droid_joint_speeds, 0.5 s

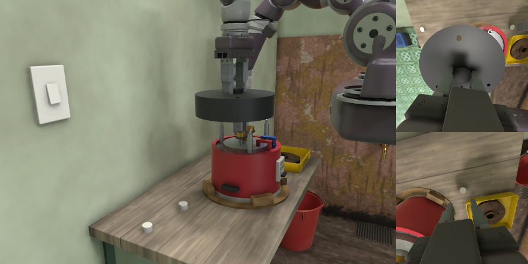R joints -3 41 28 86 1 26 2, 468 -168 113, -2 1 -100, 0 -100 -1, 41. L joints -16 -1 30 106 -1 45 2, 373 104 313, 1 1 -100, -25 -97 -1, 43. Torso joints 820. Base. Camera 59 804 402, 50 -83 -25, -86 -51 -3

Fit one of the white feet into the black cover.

[0.02, 0.31, 0.03, -0.21, 0.00, -0.13, -0.01, 0.56, -0.42, 0.28, -0.01, -0.25, 0.00, -0.04, 0.44, 0.65, 0.000, 0.000, 0.000, 0.000]
